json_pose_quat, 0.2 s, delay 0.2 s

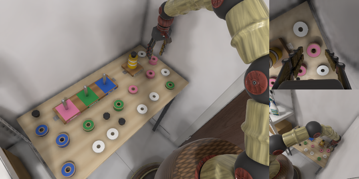R 740 -124 69, 0 0 -100, 0 -100 0, 68. Base. Camera 113 351 793, 48 -30 -82, -37 -92 12
{"arm": {"position": [0.740, -0.124, 0.069], "rotation": [0.002, -1.000, 0.000, 0.002], "gripper": 0.068}, "base": [0.000, 0.000, 0.000]}

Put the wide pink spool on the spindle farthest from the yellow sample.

{"arm": {"position": [0.736, -0.122, 0.032], "rotation": [0.002, -1.000, 0.000, 0.003]}}
